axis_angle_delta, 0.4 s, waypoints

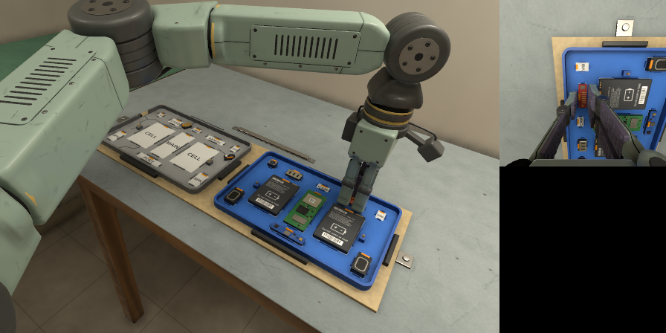R 650 -299 23, 0 0 -100, -95 33 0, 17. Camera 219 -205 381, 77 16 -62, 26 -96 7

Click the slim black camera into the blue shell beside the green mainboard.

position: 0.2 2.0 2.8; rotation: -0.17 0.25 0.95 4.0
